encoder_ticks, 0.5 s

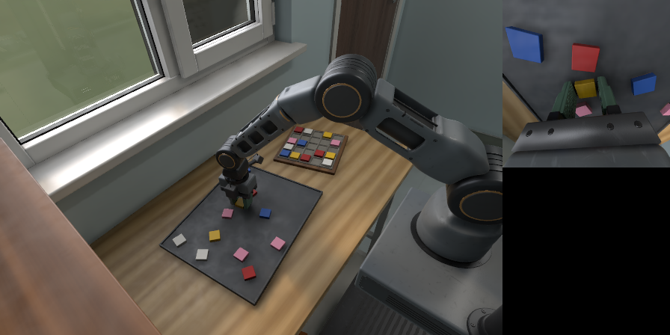R joints -18 52 83 0 45 94, 563 167 26, -1 0 -100, -97 -24 0, 37. Torso joints 479. Base. Camera 106 545 689, 54 -51 -67, -75 -66 -9
1840,2638,2997,2052,2560,3116,37,479,0,0,2048

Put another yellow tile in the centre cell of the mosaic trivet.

1840,2639,2997,2052,2560,3116,25,479,0,0,2048
